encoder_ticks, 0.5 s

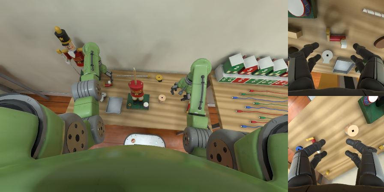R joints 4 -38 89 59 66 -148 3, 420 -198 170, -4 9 -99, 56 82 5, 52, tips 18 -34 146, 18 34 146, -18 34 146, -18 -35 146. L joints 18 16 58 14 41 -122 128, 538 346 94, -17 -4 -98, 24 -97 0, 88, tips 18 52 147, 18 -52 147, -18 -51 147, -18 51 147. Torso joints 693. Base. Camera 94 6 798, 43 3 -90, 8 -100 0
2093,1616,3062,2720,2799,362,2078,52,18,-34,146,18,34,146,-18,34,146,-18,-35,146,2249,2231,2710,2211,2517,662,3503,88,18,52,147,18,-52,147,-18,-51,147,-18,51,147,693,0,0,2048

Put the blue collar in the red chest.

2084,1652,3047,2616,2574,398,2376,53,18,-34,146,18,34,146,-18,33,147,-18,-35,146,2249,2231,2710,2210,2517,662,3503,89,18,52,147,18,-52,147,-18,-51,146,-18,52,146,693,0,0,2048
